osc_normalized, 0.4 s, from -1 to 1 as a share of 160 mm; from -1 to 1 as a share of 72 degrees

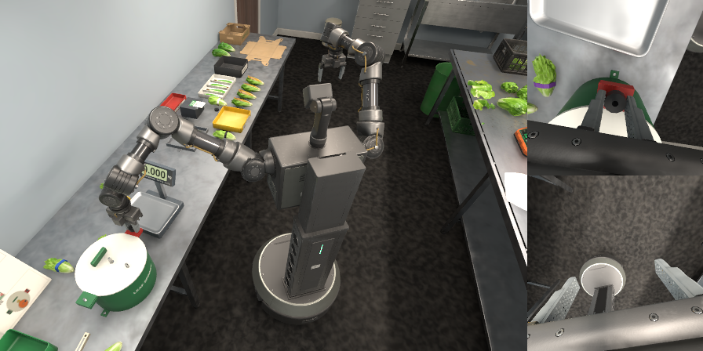R 564 -285 362, 0 0 -100, 0 -100 0, 110. L -20 754 173, 0 0 -100, -54 -84 0, 29. Base. Camera -753 446 1146, 66 -19 -73, -26 -97 2

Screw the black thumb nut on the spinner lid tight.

[0.000, 0.000, 0.000, 0.000, 0.000, 0.000, -1.00, 0.002, -0.003, -0.001, 0.001, 0.000, -0.281, 0.25, 0.000, 0.000, 0.000]
